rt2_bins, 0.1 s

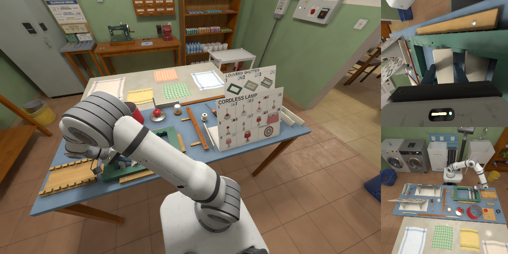R 398 312 54, -1 -70 -71, 0 71 -70, 45. Base. Camera -2 126 656, 63 -21 -75, -32 -95 0

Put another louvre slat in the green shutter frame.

0 128 128 128 128 128 127 174 128 128 128
